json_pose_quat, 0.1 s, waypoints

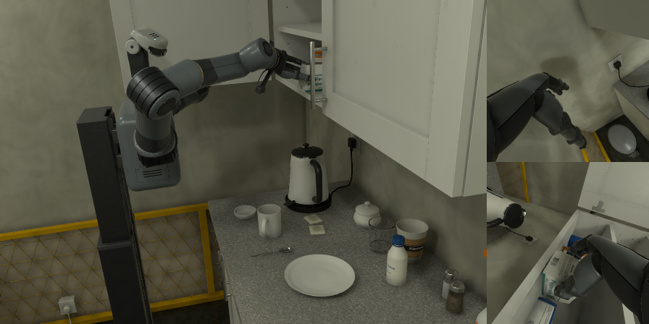R 543 -129 534, 91 0 -41, 0 100 -1, 60, tips 17 8 124, 27 84 124, 6 84 124, -16 82 121. L 598 419 471, 0 0 -100, -100 0 0, 96, tips 17 13 122, 29 -106 124, 6 -107 125, -18 -107 121. Camera 112 -1412 783, 16 92 -36, 98 -19 -7
{"right": {"position": [0.543, -0.129, 0.534], "rotation": [0.545, -0.003, 0.838, -0.004], "gripper": 0.060, "thumb": [0.017, 0.008, 0.124], "index": [0.027, 0.084, 0.124], "middle": [0.006, 0.084, 0.124], "ring": [-0.016, 0.082, 0.121]}, "left": {"position": [0.598, 0.419, 0.471], "rotation": [0.000, 0.707, -0.707, 0.000], "gripper": 0.096, "thumb": [0.017, 0.013, 0.122], "index": [0.029, -0.106, 0.124], "middle": [0.006, -0.107, 0.125], "ring": [-0.018, -0.107, 0.121]}}

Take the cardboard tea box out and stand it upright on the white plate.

{"right": {"position": [0.504, -0.129, 0.544], "rotation": [0.544, 0.005, 0.839, -0.004], "gripper": 0.045, "thumb": [0.017, 0.023, 0.123], "index": [0.026, 0.075, 0.124], "middle": [0.006, 0.080, 0.124], "ring": [-0.016, 0.080, 0.121]}}
